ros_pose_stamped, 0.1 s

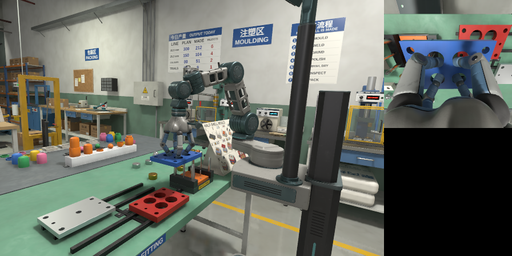R 351 290 970, 0 0 -100, 71 71 0, 33, tips 0 -26 156, 26 0 157, 0 26 156, -26 0 156. Base. Camera -150 972 1207, 53 -83 -15, -84 -54 5
pose: {position: {x: 0.3511, y: 0.2897, z: 0.9704}, orientation: {x: 0.382, y: 0.924, z: 0.001, w: 0.001}}
gripper: {position: 0.0332}
thumb: {thumb_x: 0.0000, thumb_y: -0.0257, thumb_z: 0.1560}
index: {index_x: 0.0265, index_y: 0.0000, index_z: 0.1566}
middle: {middle_x: 0.0000, middle_y: 0.0265, middle_z: 0.1564}
ring: {ring_x: -0.0257, ring_y: 0.0000, ring_z: 0.1565}
base: {forward: 0.0000, left: 0.0000, turn_left: 0.000}

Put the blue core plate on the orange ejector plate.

pose: {position: {x: 0.3510, y: 0.2502, z: 0.9713}, orientation: {x: 0.382, y: 0.924, z: 0.001, w: 0.001}}
gripper: {position: 0.0182}
thumb: {thumb_x: 0.0000, thumb_y: -0.0071, thumb_z: 0.1464}
index: {index_x: -0.0033, index_y: 0.0000, index_z: 0.1397}
middle: {middle_x: 0.0000, middle_y: -0.0024, middle_z: 0.1405}
ring: {ring_x: 0.0029, ring_y: 0.0000, ring_z: 0.1398}
base: {forward: 0.0000, left: 0.0000, turn_left: -0.001}
